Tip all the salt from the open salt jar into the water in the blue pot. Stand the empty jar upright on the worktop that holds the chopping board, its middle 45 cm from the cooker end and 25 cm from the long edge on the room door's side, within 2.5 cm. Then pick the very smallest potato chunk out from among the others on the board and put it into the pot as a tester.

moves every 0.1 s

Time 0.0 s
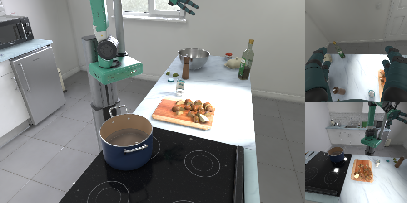C531 R557536559591541492483517403126t518426647i518574647m482574647r482426647e425496565

Rt500501500i500499500m500499500r500501500
R502505504501499501500t500512500i500488500m500488500r500512500
R505513509503498501500
R509525517506496502500t500510499i500489499m500489499r500511499
R512536524508495504500t500507499i500490499m500490499r500510499
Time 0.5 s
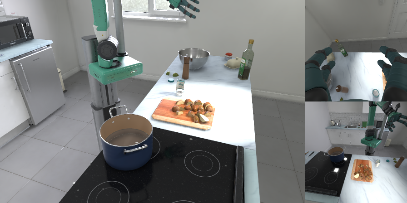C531 R559542564590543497486522403105t518439647i518560647m482560647r482440647e428496565

R513544527510495505500t500506500i500496500m500496500r500504500
R512547528510496505500t500505500i500495500m500495500r500505500
R510550525510498504500t500499501
R508552523510501504500t500503501i500483500m500483500r500517500
R506554518508504504500t500502500i500498500m500498500r500502500
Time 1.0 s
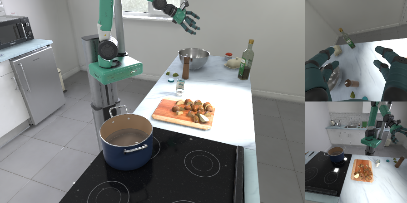C531 R564564576587549508488536408092t518443647i518551647m482551647r482449647e444497565

R503555512506506505500t500506500i500493500m500493500r500507500
R499556504504508505500t500502499i500507500m500507500r500493500
R495556498502510506500i500505500m500505500r500495500
R491555492499511506500
R487552488496511507500t500499500
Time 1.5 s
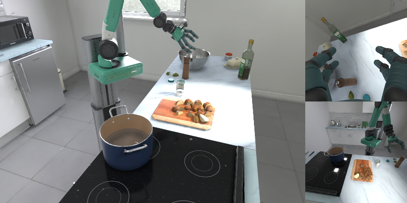C531 R562595576582557497469539413089t518448646i518552647m482552647r482448647e462500569

R483550484494511508500
R480547482492511509500
R476545479490511509500
R473542478489511510500
R471538476488511510500
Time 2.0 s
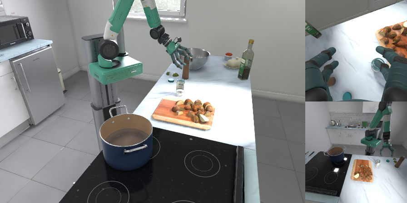C531 R550618566569567472448519416090t518447647i518553647m482553647r482447647e476506575

R470534476488510510500
R473527480489508509500
R480518485492506507500
R487510491495503504500
R494504496498501502500
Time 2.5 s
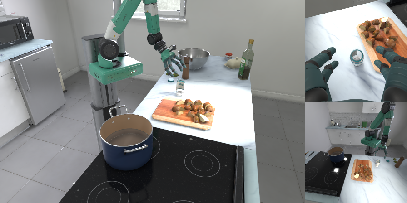C531 R540628557558569456439501421090t518447647i518553647m482553647r482447647e485512579

hold
hold
hold
R501501500
R503509498500500499500
R506518496498500498500
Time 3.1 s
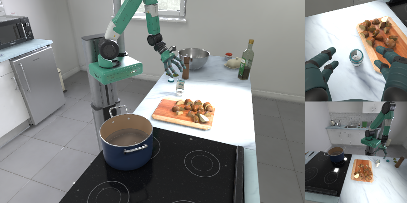C531 R540631557558569456439500421090t518447647i518553647m482553647r482447647e487513580

R508527494496500496500
R509531495495500493500t500507500i500495500m500495500r500505500
R506535496495500492500i500489500m500489500r500511500
R504537497495500493500t500505500
R502532498i500495500m500495500r500505500
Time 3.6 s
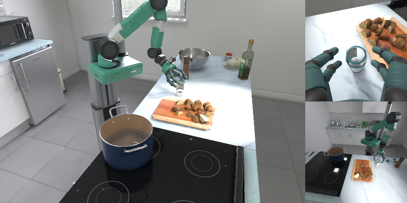C531 R543647554564559450439500421074t518453647i518543647m482543647r482457647e507532586

R501524500498500498500i500498500m500498500r500502500
R499513500t500501500i500499500m500499500r500501500
Rt500503500
Rt500505500
Ri500494499m500494499r500506499
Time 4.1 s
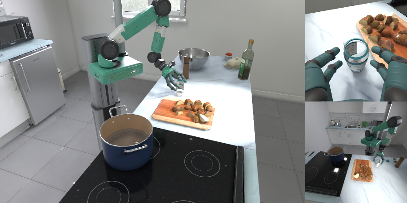C531 R543652554565557450439500421070t518457647i518542647m482542647r482458647e513541589

Rt500504500i500495500m500495500r500505500
Rt500505500i500495500m500495500r500505500
Rt500505500i500495500m500495500r500505500
Rt500505500i500495500m500495500r500505500
Rt500505500i500495500m500495500r500505500
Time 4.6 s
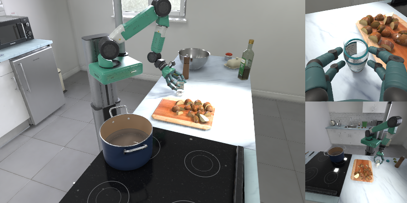C531 R543652554565557450439500421055t518464647i518534647m482534647r482466647e513541589

Rt500505500i500495500m500495500r500505500
Rt500505500i500495500m500495500r500505500
Rt500505500i500495500m500495500r500505500
Rt500505500i500495500m500495500r500505500
Rt500505500i500501500m500500499r500500499
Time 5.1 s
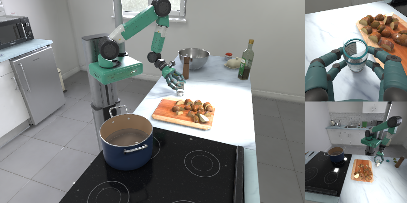C531 R543651554565557450439500421044t518470647i518530647m482530647r482470647e513541589

Rt500506499i500491498m500491498r500509498
Rt500512496i500480494m500481494r500519494
Rt500517494i500471490m500472491r500526492
R500498500i500473491
R500490500501500500500m500475492
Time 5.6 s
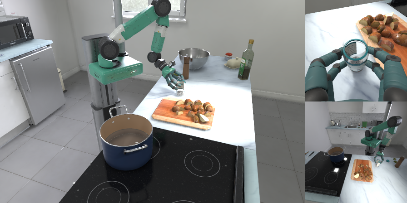C531 R544651554565557450439500421040t519472646i518528646m482528646r482471646e513540589

R501479498501500501500i500475492
R502468493502500502500
R502462489502500503500
R502466488502500503500
R502476490
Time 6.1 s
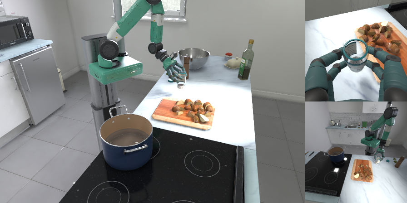C531 R544636550562561452439500421040t519472646i518528646m482528646r482471646e500523580

R502488495
R502496498
hold
R500500500
hold
R499499498501500502500
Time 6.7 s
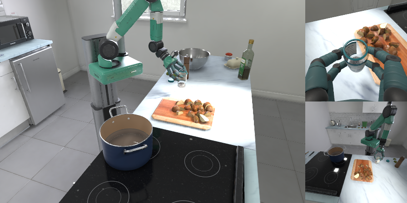C531 R545634549562561452439500421040t519472646i518528646m482528646r482471646e497520578

R498497494503500505500
R494492484505500509500
R489487472506500512500
R485482461505499512500
R482480455502499510500
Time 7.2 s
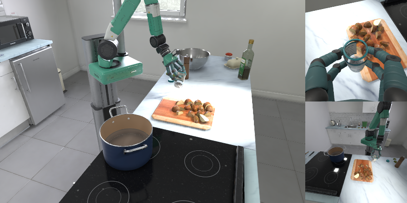C531 R540629537551575457440496420040t519472646i518528646m482528646r482471646e486511566

R480479451499499508500
R479479450497499505500
R479478450496498503500
R479479451494498502500
R479479451493499501500
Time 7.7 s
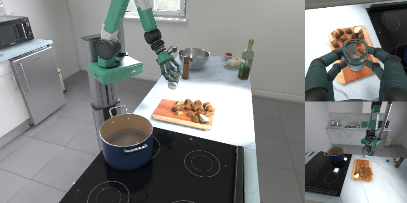C531 R529618512547575454443487419040t519472646i518528646m482528646r482471646e470503553

R478481451492499501500
R478481450491499500500
R477483450491499500500
R476484450490499500500
R475486450488499500500
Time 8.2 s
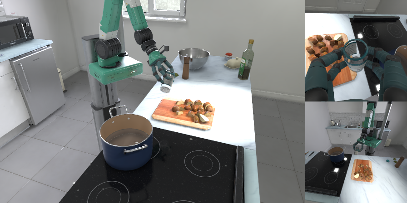C531 R519610489548569446445476420040t519472646i518528646m482528646r482471646e459501546

R475488451487499500500
R475489451486499500500
R474490450485499500500
R473493451484499500500
R472494451482499500500
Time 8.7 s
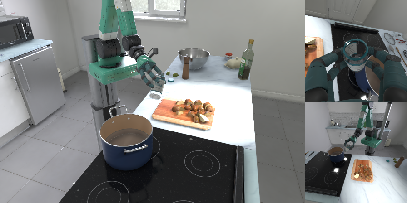C531 R504604462550552430447455428040t519472646i518528646m482528646r482471646e455503535

R473496454480500500500
R475497458480501499500
R478499463480501498500
R479500465480501498500
R479501466479501498500
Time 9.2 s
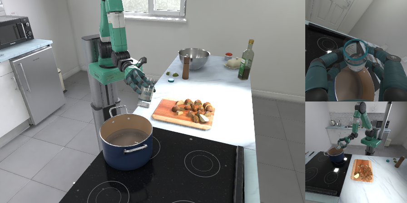C531 R492602441550524417445434448040t519472646i518528646m482528646r482471646e454512514

R476501463480502500500
R472502458482504503500
R470502453483505506500
R470502452484505508500
R471502455485505509500
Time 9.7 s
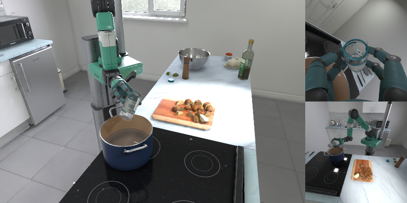C531 R478603419543502410449418474040t519472646i518528646m482528646r482471646e448527495

R474501461486504511500
R481501470487504514500
R487500479488503516500
R493500488490503517500
R496500495491502517500
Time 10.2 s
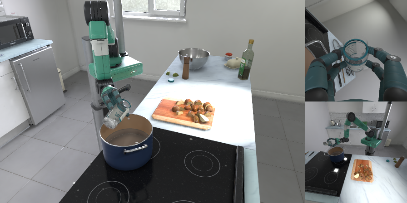C531 R470603407539494408472404495040t519472646i518528646m482528646r482471646e443535487

R499500499491502520500
R500500500490502524500
R501499500488502527500
R500500500487502530500
R500500500486502532500
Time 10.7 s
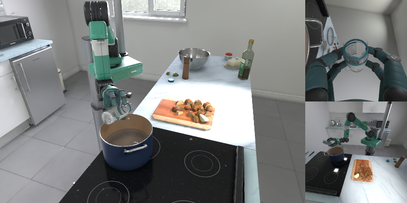C531 R470603407539493408516402514040t519472646i518528646m482528646r482471646e443535487

R500500500486503532500
R500500500487503531500t500517495i500474492m500474492r500526492
R500500500488502529500
R500500500488502528500
R500500500488502526500
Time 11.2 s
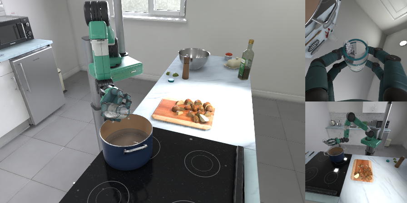C531 R470603407539493408559425530040t519472646i518528646m482528646r482471646e443535487

R500500500489502525500
R500500500490502524500
R500499500491502523500
R500500501491502521500
R500500500491501520500
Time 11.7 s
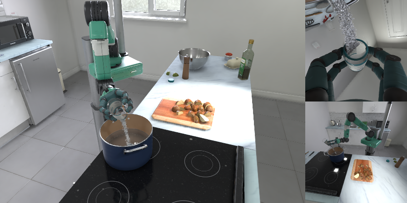C531 R470603407539493408585465538040t519472646i518528646m482528646r482471646e443535487

R500500500492501518500
R500500500494501515500
R500500501495501512500
R500500500496501509500
R500500500497501506500
